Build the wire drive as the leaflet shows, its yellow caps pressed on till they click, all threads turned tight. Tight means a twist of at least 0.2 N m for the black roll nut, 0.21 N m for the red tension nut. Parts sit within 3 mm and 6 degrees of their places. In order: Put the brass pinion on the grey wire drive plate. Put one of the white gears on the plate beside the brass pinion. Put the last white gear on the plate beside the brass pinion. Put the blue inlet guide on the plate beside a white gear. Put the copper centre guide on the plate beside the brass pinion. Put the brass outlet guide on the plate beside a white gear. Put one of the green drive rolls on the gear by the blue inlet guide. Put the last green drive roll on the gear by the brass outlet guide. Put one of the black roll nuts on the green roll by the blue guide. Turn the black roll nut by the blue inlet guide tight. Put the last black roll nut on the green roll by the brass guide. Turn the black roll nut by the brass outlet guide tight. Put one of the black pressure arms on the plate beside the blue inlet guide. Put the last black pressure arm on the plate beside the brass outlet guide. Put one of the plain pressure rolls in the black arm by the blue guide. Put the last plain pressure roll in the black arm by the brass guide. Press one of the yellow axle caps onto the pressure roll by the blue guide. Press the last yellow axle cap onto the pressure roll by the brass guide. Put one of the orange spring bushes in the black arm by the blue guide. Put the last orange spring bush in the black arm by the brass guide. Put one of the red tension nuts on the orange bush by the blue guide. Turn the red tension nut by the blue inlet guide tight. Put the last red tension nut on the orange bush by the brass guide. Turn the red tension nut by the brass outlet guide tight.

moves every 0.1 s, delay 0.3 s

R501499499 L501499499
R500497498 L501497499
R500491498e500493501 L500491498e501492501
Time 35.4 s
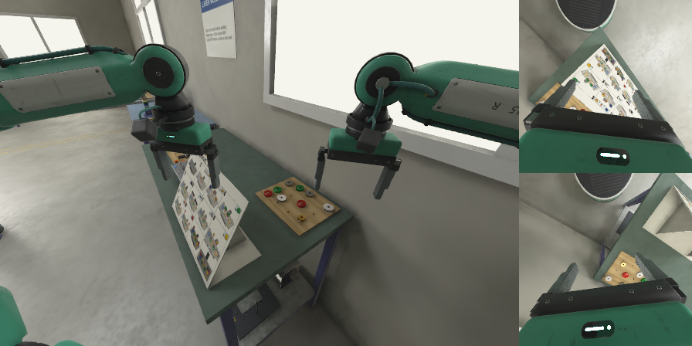C534 R546564329500600500404500527110e625523281 L461561336500600500403500526110e373521310

R500484499e500485501 L500483498e501484501
R501477498e500480501 L500477498e501479501
R501473498e499478501 L501473498e502478501
R501475499e499479501 L501475499e502478501
R500479499e499481501 L500478499e502480501
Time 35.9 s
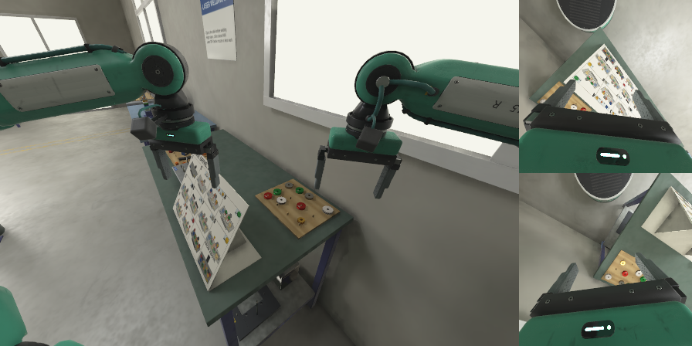C534 R546564329500600499404500527110e624524280 L461561336500600500403500526110e373522310

R500482499e500483501 L500481499e501482502
R500481498e500482501 L501481498e501481502
R501479498e500481501 L501480498e501480501
R501479498e500481501 L501479498e501480501
R501482499e500482501 L500481498e501481502
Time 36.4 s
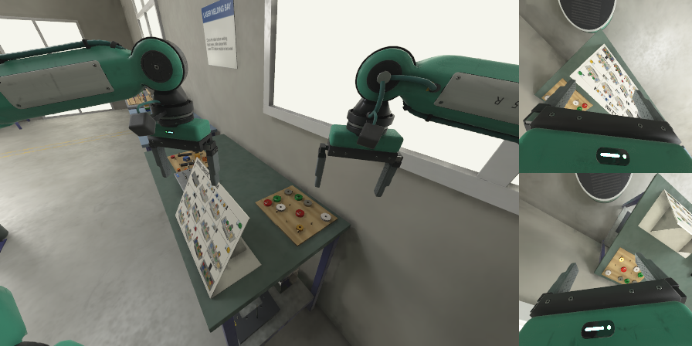C534 R546563329500600499404500527110e624524280 L461560336500600500403500526110e373521310

R501488499e501485502 L500487499e500483502
R500495499
hold
hold
hold
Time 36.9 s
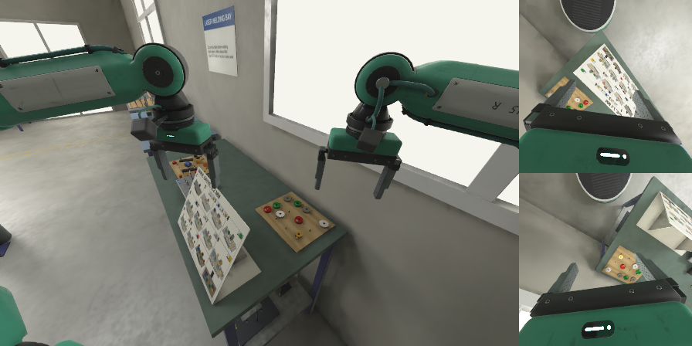C533 R546565329500600499404500527110e625524281 L461562336500600500403500526110e373522310

hold
hold
B500506499
R501499498 B499516497
B498526495
B497534494
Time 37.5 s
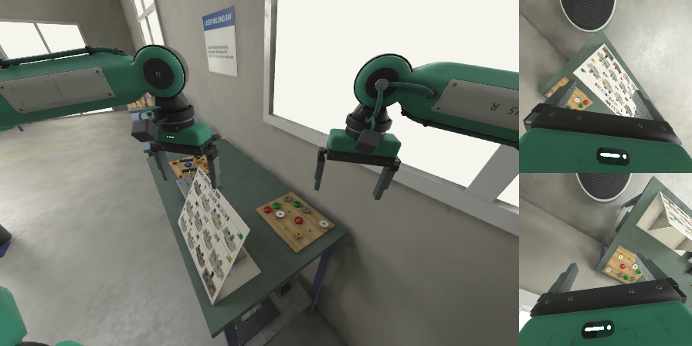C533 R546565329500600499404500527110e624524281 L461562336500600500403500526110e373521310

B496543492
B496551490
B496557489
B496561489
B495564489
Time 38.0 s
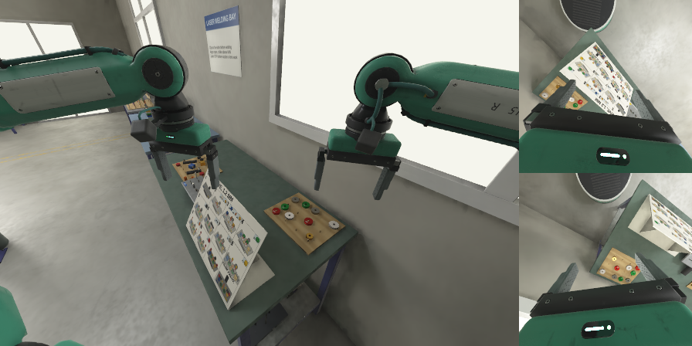C533 R546565329500600499404500527110e626524281 L461562336500600500403500526110e375521309

B495565488
B496565488
B496563488
B496560489
B496555490
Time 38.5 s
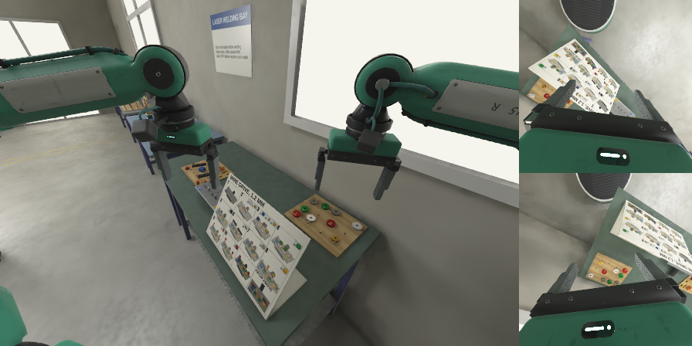C533 R546564329500600499404500527110e628524281 L461562336500600500403500526110e376521309

B496548491
B497540492
L504498497 B497532494
B498523496
B499513498
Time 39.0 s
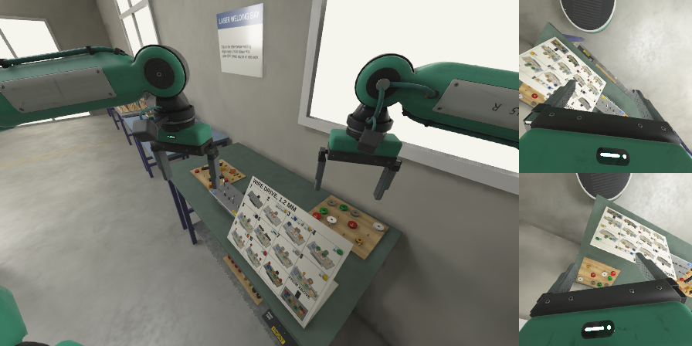C534 R547564329500600499404501527110e628524280 L462562336500600500403500526110e376521309

B501505499
B504504499
B509510499
B514517498
B518523496
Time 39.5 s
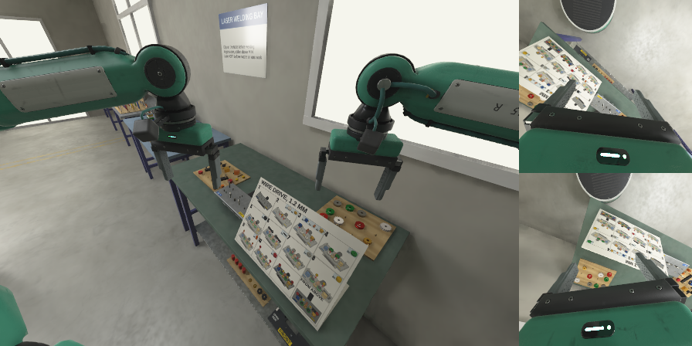C533 R547564329500600499404500527110e626524280 L462561336500600500403500526110e374521310

B523529496
B527534495
B531538494
B534542494
B537545493
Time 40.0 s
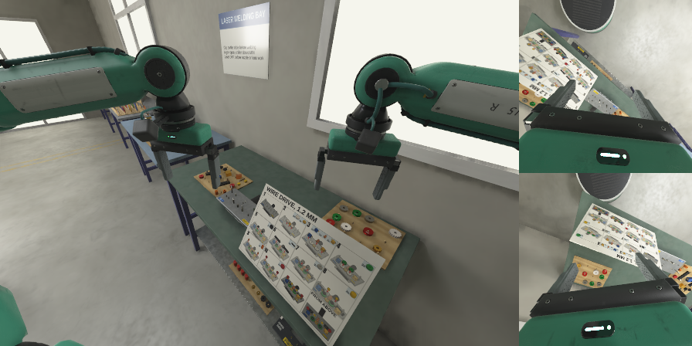C533 R546565329500600499404500527110e626524279 L461562336500600500403500526110e375521309

B540548493
B542551493
B543554492
B544555492
B544554492
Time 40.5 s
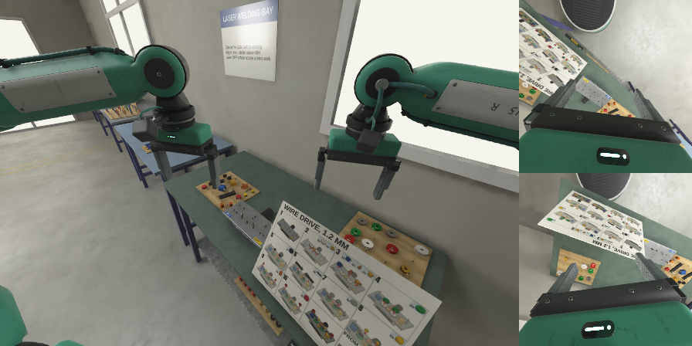C533 R546565329500600500404500527110e626524278 L461561336500600500403500526110e375521307

B544554492
B543553492
B542551492
B540549493
B538547494
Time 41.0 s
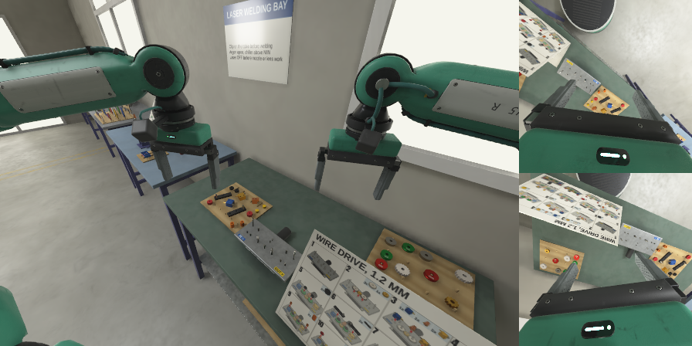C534 R546564329500600499404500527110e627524278 L461562336500600500403500526110e375521307

B535543494
B531538494
B527534495
B523529496
B519523496
